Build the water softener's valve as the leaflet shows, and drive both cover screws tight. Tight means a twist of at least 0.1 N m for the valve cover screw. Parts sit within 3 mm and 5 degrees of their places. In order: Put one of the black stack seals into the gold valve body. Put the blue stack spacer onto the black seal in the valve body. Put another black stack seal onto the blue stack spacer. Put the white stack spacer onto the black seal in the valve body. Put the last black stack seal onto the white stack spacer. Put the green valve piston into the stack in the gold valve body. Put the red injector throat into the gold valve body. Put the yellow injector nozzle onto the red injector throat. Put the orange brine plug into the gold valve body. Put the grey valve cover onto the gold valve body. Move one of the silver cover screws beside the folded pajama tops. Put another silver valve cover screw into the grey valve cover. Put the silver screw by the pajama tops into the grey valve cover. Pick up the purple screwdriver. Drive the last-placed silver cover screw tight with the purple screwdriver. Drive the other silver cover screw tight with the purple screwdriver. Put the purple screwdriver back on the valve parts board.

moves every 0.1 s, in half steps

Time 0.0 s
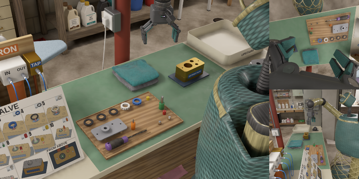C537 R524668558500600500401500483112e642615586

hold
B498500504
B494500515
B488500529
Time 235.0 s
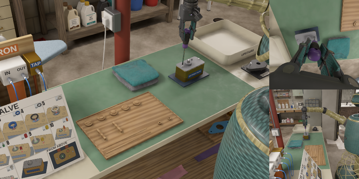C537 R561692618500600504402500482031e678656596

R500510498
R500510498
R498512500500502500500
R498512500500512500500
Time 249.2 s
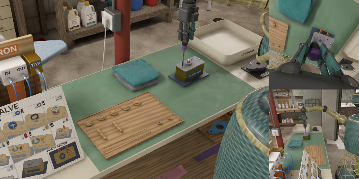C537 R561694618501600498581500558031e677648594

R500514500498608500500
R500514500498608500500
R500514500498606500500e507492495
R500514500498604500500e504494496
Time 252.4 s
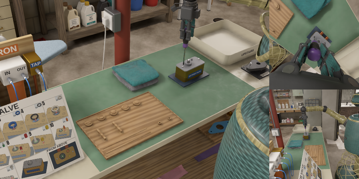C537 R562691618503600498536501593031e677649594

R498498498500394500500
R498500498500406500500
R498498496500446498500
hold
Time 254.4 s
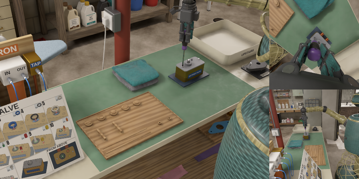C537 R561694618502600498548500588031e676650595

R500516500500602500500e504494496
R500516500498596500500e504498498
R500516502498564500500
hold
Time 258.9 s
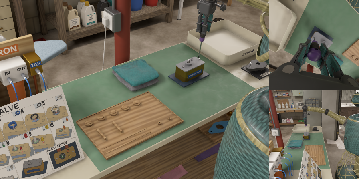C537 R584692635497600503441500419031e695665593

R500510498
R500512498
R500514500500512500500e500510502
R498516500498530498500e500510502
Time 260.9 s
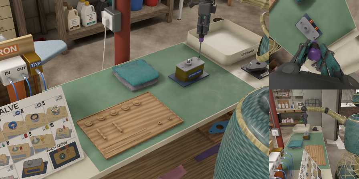C537 R584692636502600500542499591031e692658593

R500520500496608500500
R500520500494608499500
R500520500496606500500e504502498
R500520498496606502500e508508499
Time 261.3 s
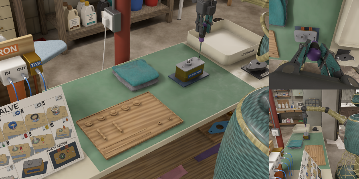C537 R584692636501600498594500534031e693656592

R500520500496608502500
R500520500496606502500
R500520500498606502500
R500520500498606502500
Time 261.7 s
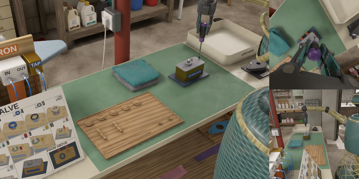C537 R584692635498600498591501458031e694655591

R500520500498608502500e510504497
R498520500498608502500
R498520500498604502500
R498520500498602502500
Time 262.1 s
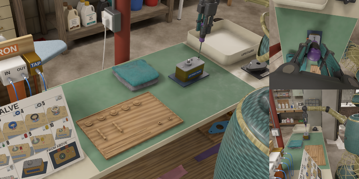C537 R584692635496600500535501406031e696653589

R498520500498586502500
R500520500498550502500
hold
hold
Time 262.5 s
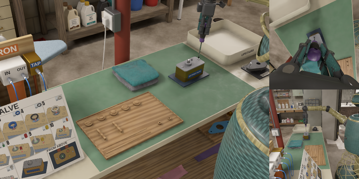C537 R584693635496600502496502400031e696651589

hold
R498510500498496500500
R498502500498486500500
R498500502498452500500e497512506
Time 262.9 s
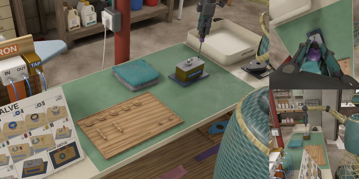C537 R584692635496600501504501400031e696651589

R500500502498418500500
R500498500498402500500
R500498500500398500500
R498496500500396500500
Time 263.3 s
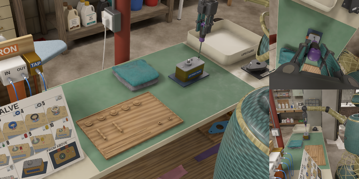C537 R584692636496600498570501428031e695654590

R498496500500396500500e491512507
R498496500500394500500
R498498500500394500500
R498496500500394500500
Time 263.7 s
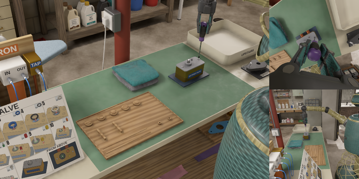C537 R584692636498600496599501488031e693655591

R498496498500396498500e491510507
R498496498500396498500
R498498500498394500500
R498498500498394500500
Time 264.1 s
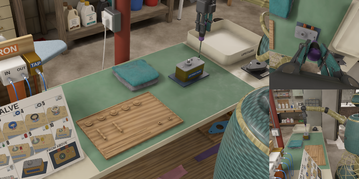C537 R584691636502600496572501569031e691657592

R500498498500396500500
R500496498500396500500e498512504
R500496498498394500500
R498496500498396498500
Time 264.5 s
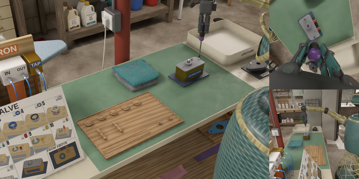C537 R584691636504600499503501600031e691659593

R498496500500394500500
R498496498500394500500
R500498498500396500500e504512502
R500498500500396500500
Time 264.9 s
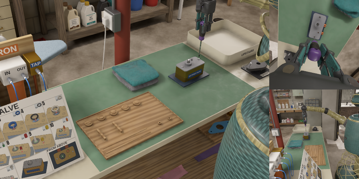C537 R584690636503600502432500574031e691660593

R500498500498394500500
R500496498498394500500
R498496498500396500500e504514502
R500498498500426500500
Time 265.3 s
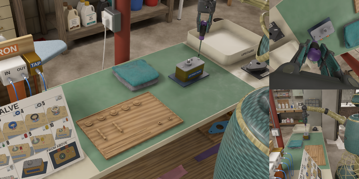C537 R584690636501600504400500507031e692662593

R500500498500468500500
R500500498
hold
hold
R498504496
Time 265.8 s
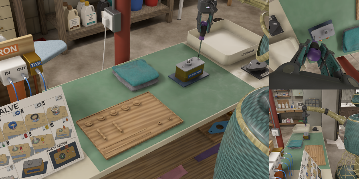C537 R584690636500600504400500500031e693663593

R499510494
R499512494
R500512498
R500510500
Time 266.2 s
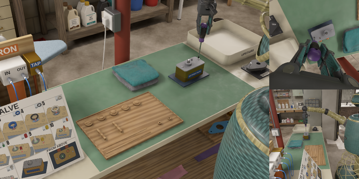C537 R584693635500600504400500500031e694664593

R498510500
R498512500500512500500
R498514500500530500500
R500516500500560500500
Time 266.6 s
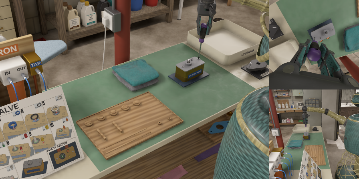C537 R584693635501600504401501510031e693663593

R500516502500588500500
R500514502500602500500
R500514502500606500500e496500502
R500514502500606500500e496500502
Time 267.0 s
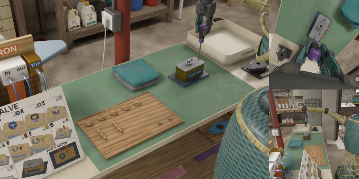C537 R584693635503600502430501571031e692662593

R500514500500606500500e498496500
R500514500500604498500e498498500
R500514500500604498500
R500514500500604500500
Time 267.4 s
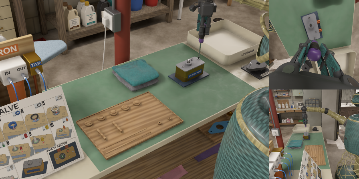C537 R584693636503600500499500600031e692660593

R500514500500604500500
R500514500498606500500
R500514500498606498500
R500516500498606498500e502502500
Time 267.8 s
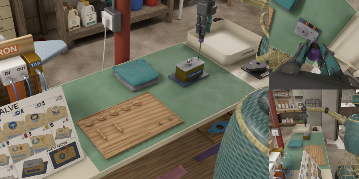C537 R584693636501600498569501572031e692658592

R500516500498604500500
R502516500498604500500
R500516500498604500500
R500516500498604500500
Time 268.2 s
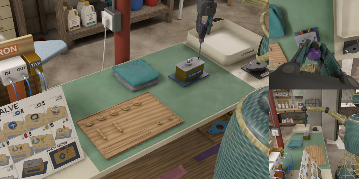C537 R584693636499600498600501504031e694657591

R500514500498604500500e506498497
R500514500498606500500e508502497
R500516498498606502500
R498516498498604502500
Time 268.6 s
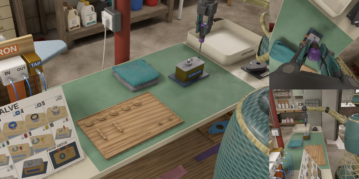C537 R584693636497600499575502434031e695656590

R498516498498604502500
R498514500498604500500
R498514500498602502500e504500498
R500514500498572502500e504504500
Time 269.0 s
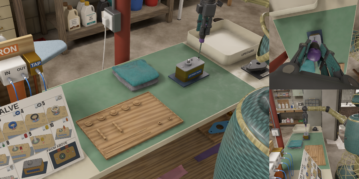C537 R584693635497600501518502402031e696653589

hold
hold
R498514500498502500500
hold
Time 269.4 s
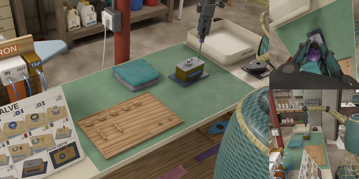C537 R584693635497600502496502400031e696653589

hold
R500506500498496502500
R500498500498484502500
R498496500498452500500
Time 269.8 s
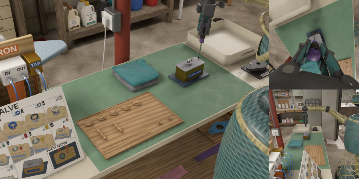C537 R584693636496600502498502400031e696653589

R498494500498420500500
R498494498498402500500
R500496498498396500500e495512506
R500496500500396500500
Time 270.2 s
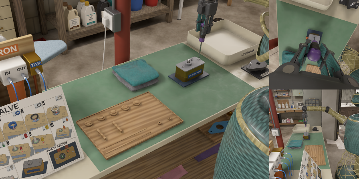C537 R584693636497600498563501422031e695654590

R498496502500396500500
R498496500500396500500e491510507
R498496500500396500500
R500498500500394500500
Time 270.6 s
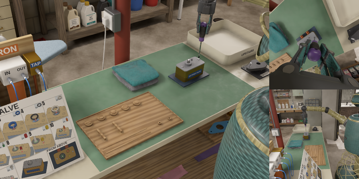C537 R584692636499600497599501488031e693656591

R500498500498394500500
R498496498498394500500e493510505
R498496498500394500500
R498498500500396500500
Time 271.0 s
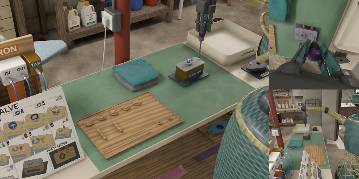C537 R584692636501600496579501562031e692658592

R498496500500396500500
R498496498500396500500e496506504
R500496498500396498500
R500496500498394498500
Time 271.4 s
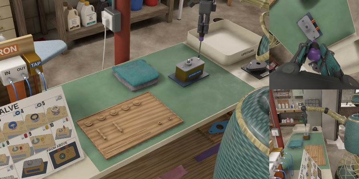C537 R584691636504600499513501599031e691659593

R498496500498394500500e500512504
R498496500500396500500
R500498500500394500500
R500496498498396500500
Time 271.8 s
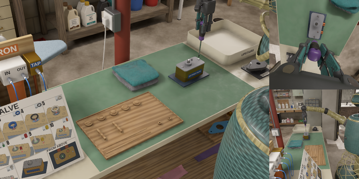C537 R584691637503600502439501579031e691661594

R500496498498396500500e502512502
R500498498500394500500
R500500498500396500500
R500498498500426500500
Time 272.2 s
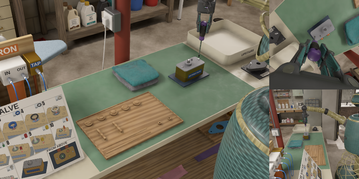C537 R584691637502600503403501523031e692663594

R498498498500468500500
hold
hold
R500498500500500500500
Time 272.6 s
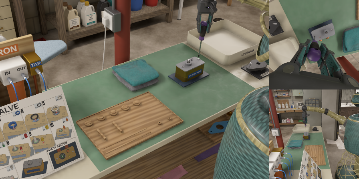C537 R584691637501600504400501500031e693663594

hold
hold
R499504494
R499510490502500500500
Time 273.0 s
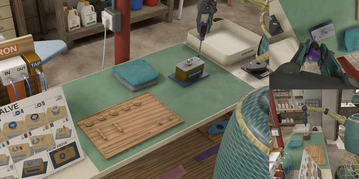C537 R584691636501600504400501500031e693663593

R501512494
R500510498
R498510498
R498512498500502500500
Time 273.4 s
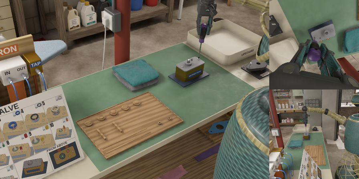C537 R584693636501600504400501500031e694664593

R500510500502512500500
R500514500500530500500
R498514502500560500500e494504503
R498514500500588498500
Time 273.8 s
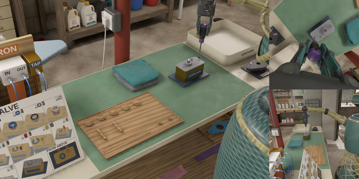C537 R584693635501600504403500523031e693664593

R498516500500602500500
R500516500500606500500
R500516502500604500500
R500516504500604500500e496500502
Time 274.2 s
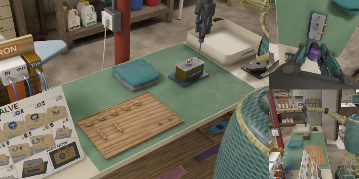C537 R584694635504600502453500588031e692661593

R500516502500606500500e496502502
R500516502500606500500e496500502
R500516502500604500500
R500516502498604498500
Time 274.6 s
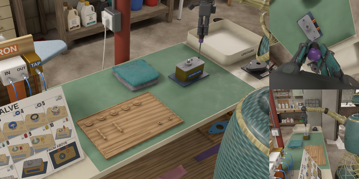C537 R584694636503600499527500596031e691660593

R500516502498604498500
R502516502498606500500
R502516502498606500500e506504499
R502516500498606500500
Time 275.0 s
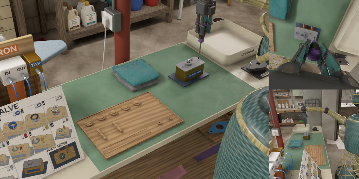C537 R584694636501600496587501549031e692659593

R500516500498604498500
R502516500498604498500
R502516500498606500500
R502516500498606500500e513502495
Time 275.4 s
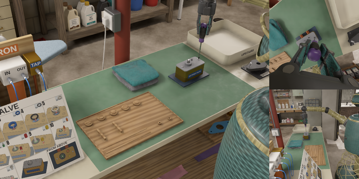C537 R584694636498600496597502475031e694657591

R502516498498604500500e510504497
R502516498498604500500e511498495
R502516498498606500500e511498495
R500516498498604500500e506498497
